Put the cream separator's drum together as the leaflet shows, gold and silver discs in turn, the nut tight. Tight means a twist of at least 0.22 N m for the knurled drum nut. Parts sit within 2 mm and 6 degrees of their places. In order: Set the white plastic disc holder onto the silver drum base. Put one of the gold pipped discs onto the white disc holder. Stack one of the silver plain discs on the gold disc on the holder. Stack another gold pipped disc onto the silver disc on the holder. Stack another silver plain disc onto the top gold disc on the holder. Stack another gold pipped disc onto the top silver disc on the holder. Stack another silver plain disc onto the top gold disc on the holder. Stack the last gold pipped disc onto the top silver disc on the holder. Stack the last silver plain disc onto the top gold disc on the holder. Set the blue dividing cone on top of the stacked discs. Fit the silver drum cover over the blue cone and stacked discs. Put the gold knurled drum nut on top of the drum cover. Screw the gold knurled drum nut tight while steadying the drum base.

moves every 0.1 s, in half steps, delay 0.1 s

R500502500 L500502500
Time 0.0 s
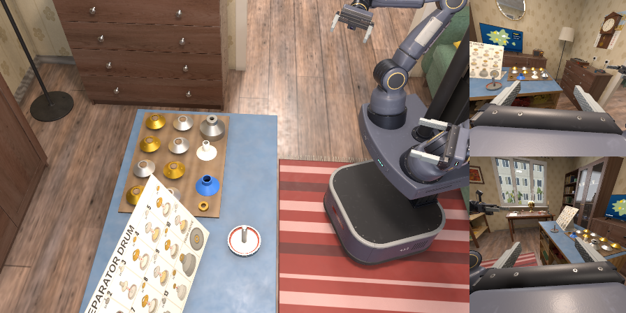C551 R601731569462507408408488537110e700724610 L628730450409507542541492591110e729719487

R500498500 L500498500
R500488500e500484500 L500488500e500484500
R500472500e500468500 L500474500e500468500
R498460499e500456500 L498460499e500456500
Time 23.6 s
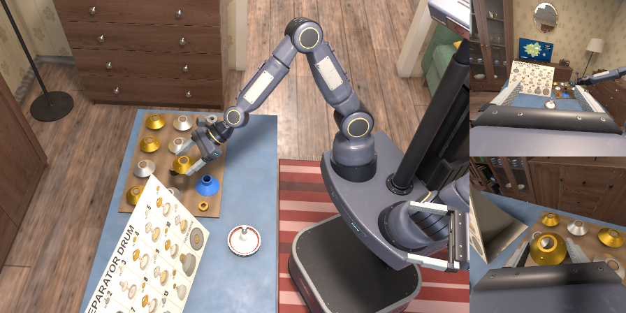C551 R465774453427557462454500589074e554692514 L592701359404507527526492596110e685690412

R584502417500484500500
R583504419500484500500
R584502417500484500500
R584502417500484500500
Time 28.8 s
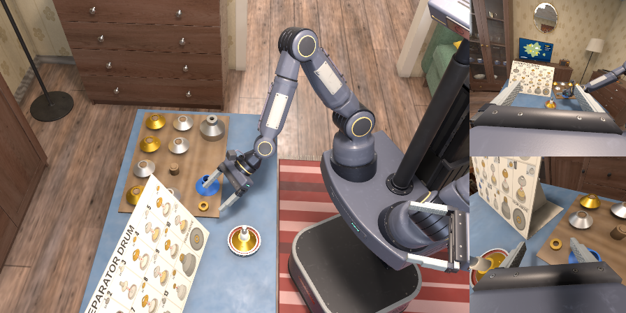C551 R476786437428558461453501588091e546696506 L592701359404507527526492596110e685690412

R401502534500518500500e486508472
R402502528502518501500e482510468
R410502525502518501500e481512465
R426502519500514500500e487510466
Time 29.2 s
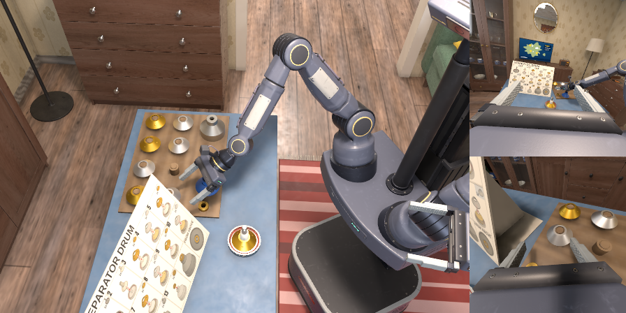C551 R458786442425558470463500593091e542699500 L592701359404507527526492596110e685689412

R447502516500510500500
R470500508499506502500
R484500506499504502500
R494502504
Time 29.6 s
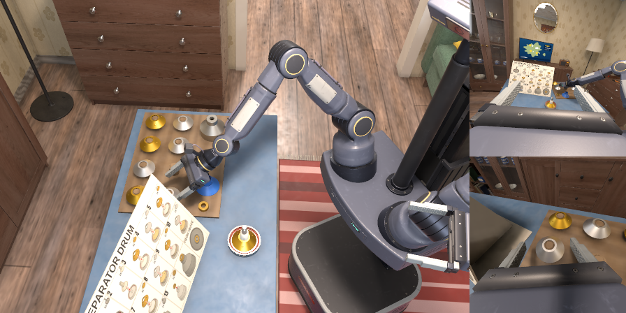C551 R449786444423558474468500595091e540701496 L592701359404507527526492596110e685690412

R499502502
hold
hold
R498510499
R494518499
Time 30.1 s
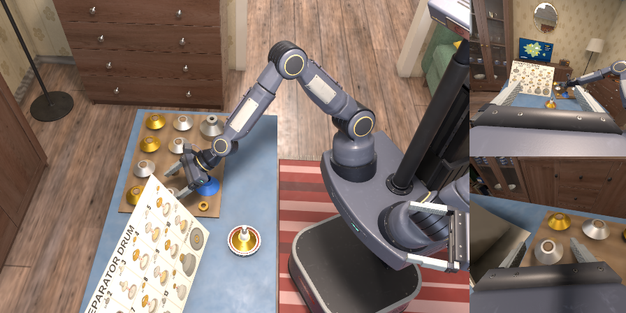C551 R449786444423558474468500595091e539701496 L592701359404507527526492596110e685690412

R487532499
R486540498
R488538497
R494532499
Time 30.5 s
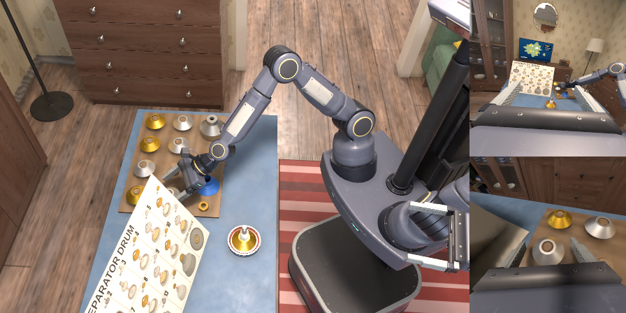C551 R446793444423558474468500595091e534707496 L592701359404507527526492596110e685690412

R498524499
R499518502
R502512501
hold
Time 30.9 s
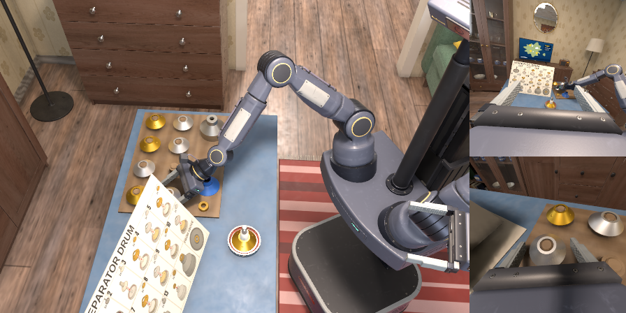C551 R445797444423558474468500595091e532710497 L592701359404507527526492596110e685690412

hold
R502500501500500500473
R502502501
hold
hold
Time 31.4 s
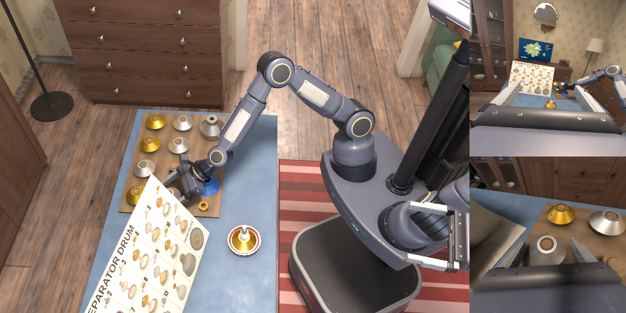C551 R445797443423558474468500595076e532710497 L592701359404507527526492596110e685690412

hold
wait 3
R502488501
R502472501
R506444501
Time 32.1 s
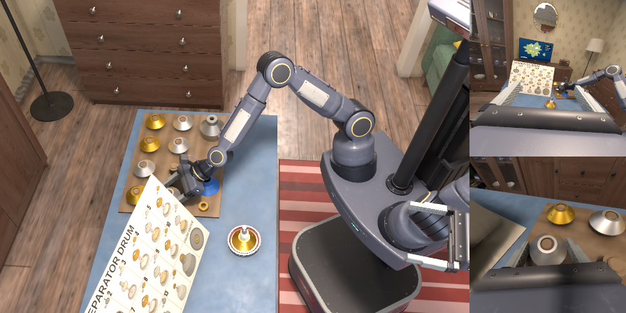C551 R445795443423558474468500595075e533708496 L592701359404507527526492596110e685690412

R516424498500498500500
R540412489500494500500
R563424482500490500500
R587448478500486500500
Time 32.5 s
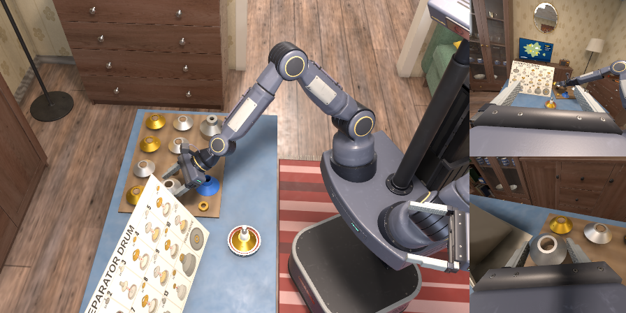C551 R452778441424558471464500593075e546696494 L592701359404507527526492596110e685690412

R602476474500482500500
R607494467500480500500
R608502461500480500500
R607504452501478498500
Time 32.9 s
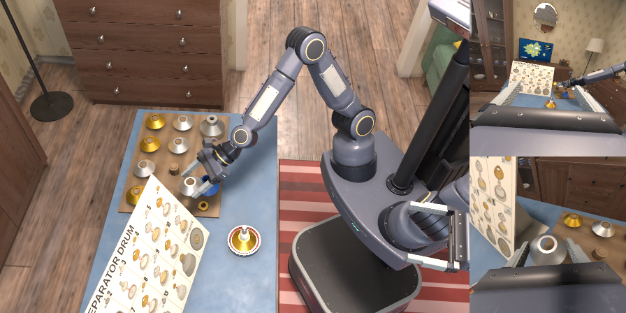C551 R474774435428558461452500588075e554690502 L592701359404507527526492596110e685690412

R602504445501478498500e531480499
R597504436500480500500e526484490
R592504432500480500500e520488485
R586504431500480500500
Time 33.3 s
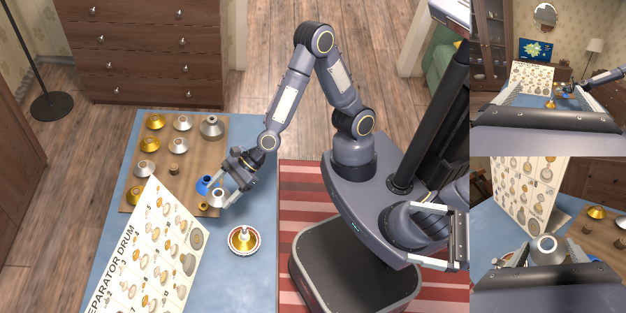C551 R492774424434558452441500581075e558687500 L592701359404507527526492596110e685690412

R582502430500480500500
R568504443500484500500
R549502459500490500500
R532502473500494500500
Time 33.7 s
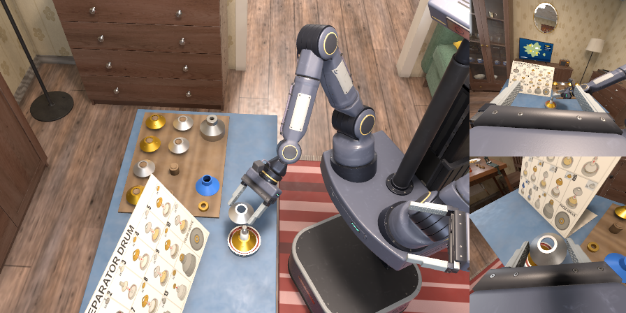C551 R508774410441558444431500573075e559687496 L592701359404507527526492596110e685690412

R518504484500496500500
R509504495
R504502500498498499500
hold
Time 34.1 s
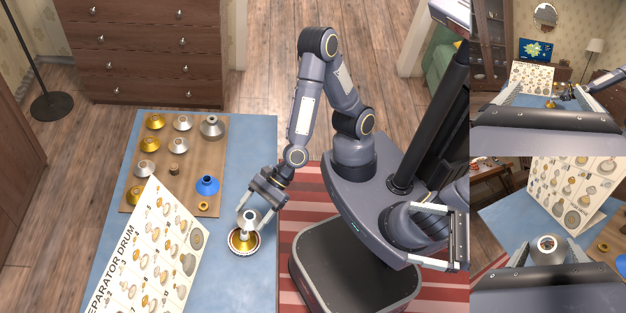C551 R511774408442558443430500571075e559687495 L592701359404507527526492596110e685690412

hold
hold
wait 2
R493504497
R485506489
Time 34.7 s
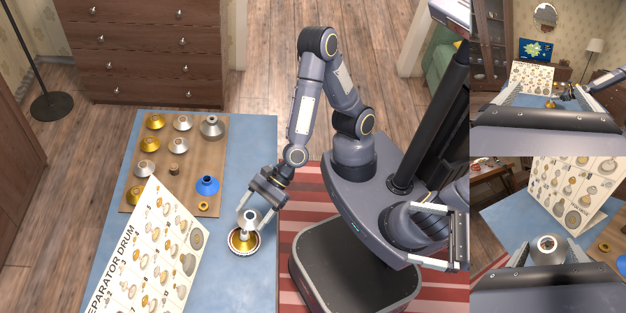C551 R510774407442558443430500571075e559687495 L592701359404507527526492596110e685690412

R481522483
R483542484
R489558491
R496566498
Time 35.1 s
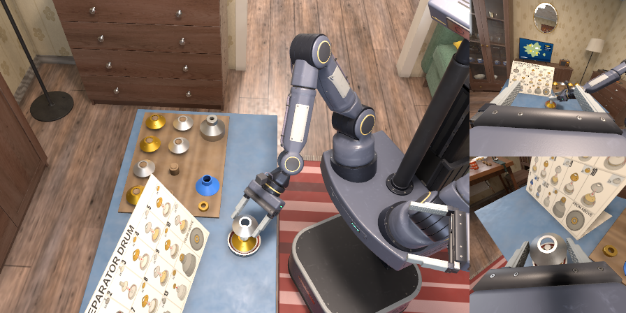C551 R507783404442558443430500571075e551692490 L592701359404507527526492596110e685690412

R502560501
R502554501
R502544501
R501540503
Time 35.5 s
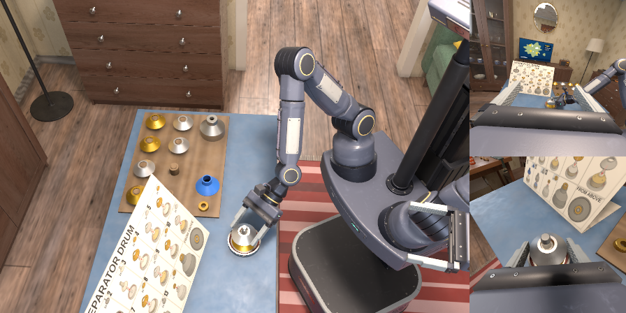C551 R507793404442558443430500571075e542699487 L592701359404507527526492596110e685690412

R501528503
R501518503500500500513
R502508501
R502506501
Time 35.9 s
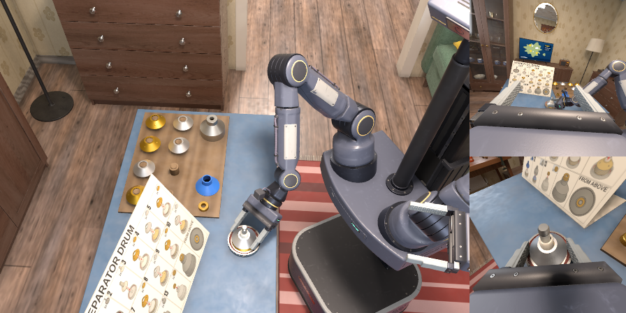C551 R507797404442558443430500571075e539702486 L592701359404507527526492596110e685690412

hold
hold
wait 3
R507492508
R512480517
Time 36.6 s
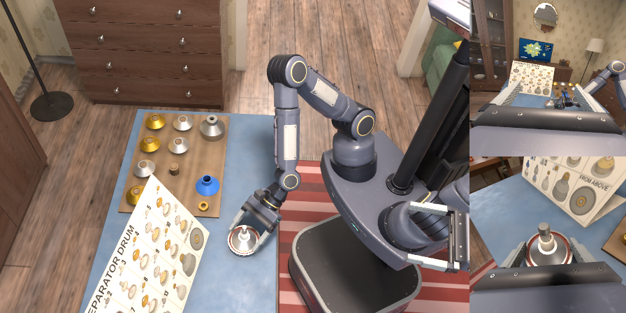C551 R507796404442558443430500571088e539702486 L592701359404507527526492596110e685690412

R517462534500502500500
R516450553500504500503
R488456569501508498500
R454474578502512496500
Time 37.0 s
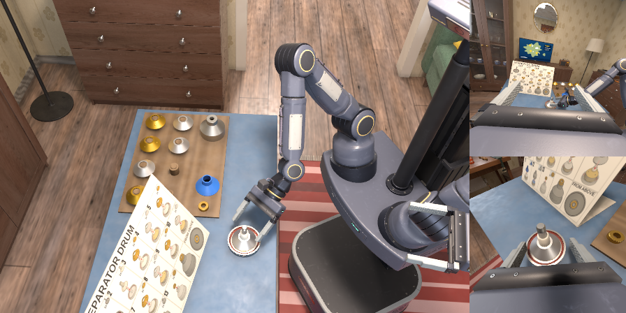C551 R509787414441559445432500573088e548694495 L592701359404507527526492596110e685690412

R428490582502516496500
R416498579503516497500e521488536
R413502571503516497500e512494523
R410502569501516498500e505498518
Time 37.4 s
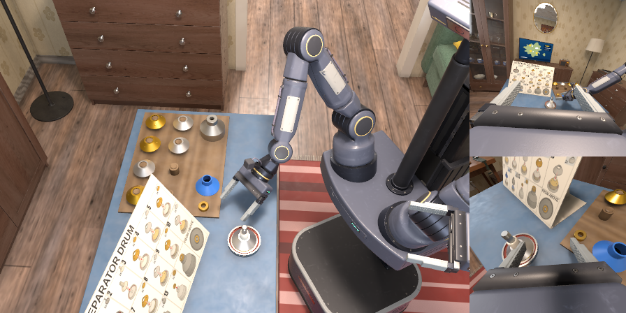C551 R494786428437561451439501579091e551692504 L592701359404507527526492596110e685690412

R407504565501516498500e499502508
R401504559502518496500e494504495
R401502545502518496500
R397504539503518497500
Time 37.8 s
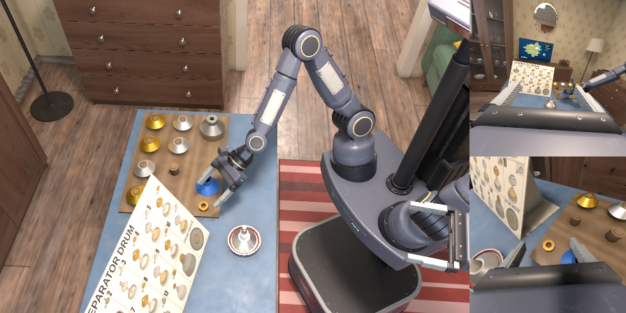C551 R474786440433563460449501586091e548694503 L592701359404507527526492596110e685690412

R395504529503516497500
R392504521502516496500
R390502514501516498500
R391500508503518499500
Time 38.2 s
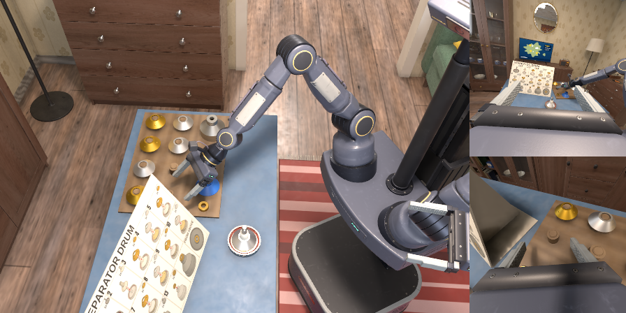C551 R448786446431566470461501592091e543698488 L592701359404507527526492596110e685690412

R395500503503516499500
R401498501503514499500e477564391
R421500504503512499500
R442502502500510500500
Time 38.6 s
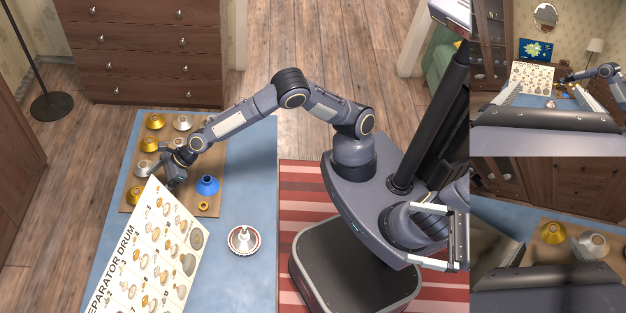C551 R430786446430567477469500595091e538710466 L592701359404507527526492596110e685690413

R464502501500508500500
R479502504
R493500501
R498502504
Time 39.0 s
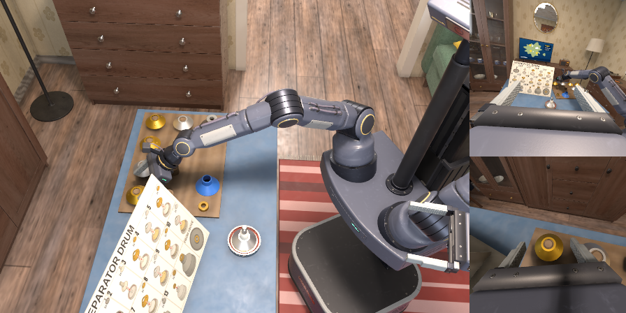C551 R423786446429568480473500596091e536716462 L592701359404507527526492596110e685690413

hold
hold
hold
R499508502
R496518500
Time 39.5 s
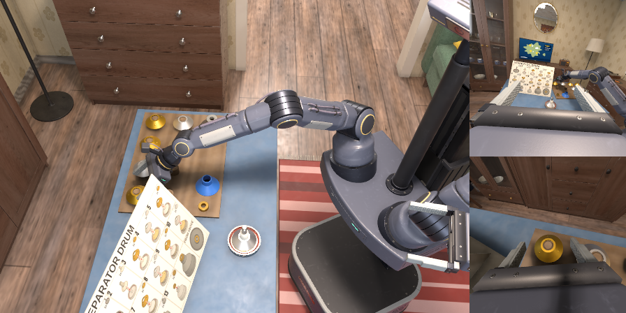C551 R423786446429567480473500596091e535716462 L592701359404507527526492596110e685690413

R489532500
R486540498
R490540498
R494530499
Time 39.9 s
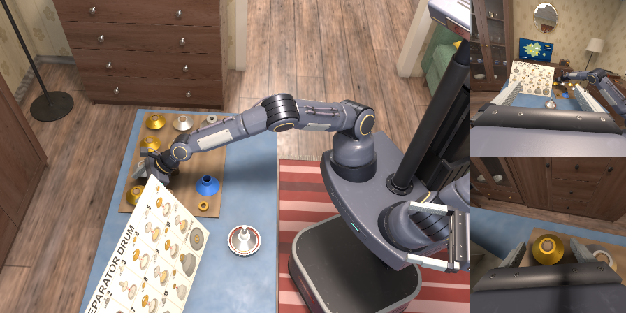C551 R420794446429568480474500596091e532722462 L592701359404507527526492596110e685690413

R498522499
R499518502
hold
R502504501
